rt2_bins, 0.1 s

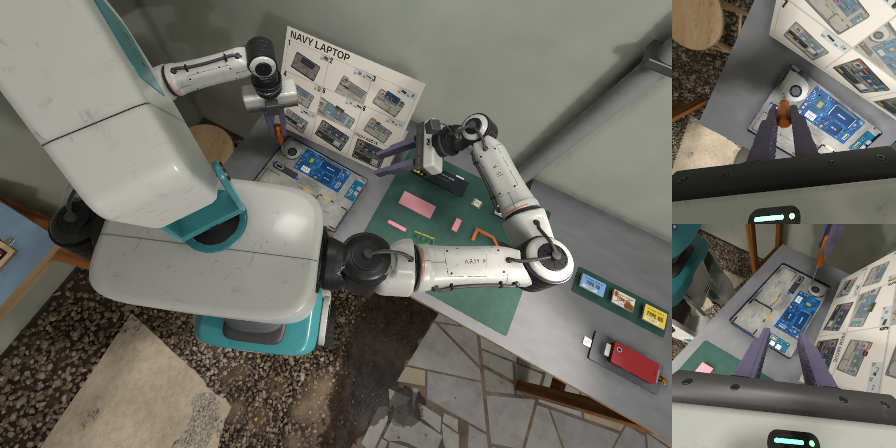R 377 -281 176, 0 71 -71, 100 0 0, 44. L 462 18 145, 0 1 -100, 32 -95 -1, 20. Base. Camera -73 -191 940, 33 1 -95, 12 -99 3

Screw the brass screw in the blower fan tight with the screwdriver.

0 128 128 128 128 128 128 167 128 128 128 128 128 174 236 128 128 128
